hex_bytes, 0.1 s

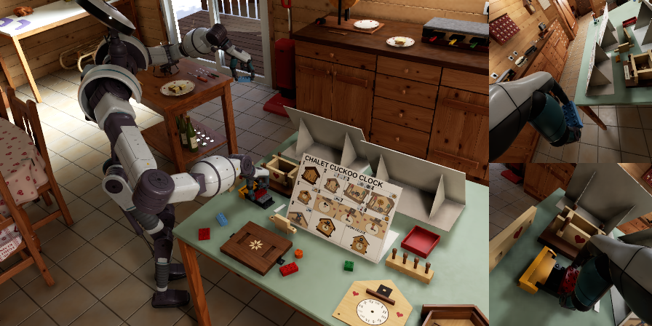R -46 1250 1539, 0 100 -3, 73 2 68, 37, tips 22 18 153, 22 95 154, 9 55 78. L -90 943 2097, 1 100 0, -99 1 16, 34, tips 21 -24 153, 21 -101 155, 8 -56 78. Base. Camera 1295, -5 58 82, 100 9 0

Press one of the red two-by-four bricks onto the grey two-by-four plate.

8028077F9800800800D11800800800800800800800800800800800800800800800D79800800800800800800800800800800800800
